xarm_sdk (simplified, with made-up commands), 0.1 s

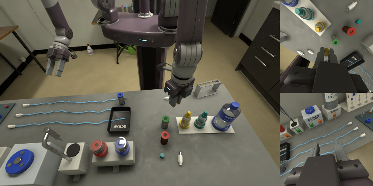R 457 -297 200, 83 12 -54, 14 -99 -1, 47. L 390 309 164, 1 -2 -100, 83 -56 2, 17. Base. Camera 730 337 596, -58 -32 -75, -41 91 -7
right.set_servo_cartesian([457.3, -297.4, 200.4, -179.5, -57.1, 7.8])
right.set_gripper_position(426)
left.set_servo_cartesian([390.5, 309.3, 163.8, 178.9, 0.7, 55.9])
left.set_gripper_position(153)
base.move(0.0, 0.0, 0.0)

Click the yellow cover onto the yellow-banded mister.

right.set_servo_cartesian([457.2, -297.0, 200.6, -179.4, -57.1, 7.7])
left.set_servo_cartesian([388.5, 362.6, 162.9, 179.5, -0.3, 62.9])
left.set_gripper_position(0)
base.move(-0.1, 0.0, 0.0)
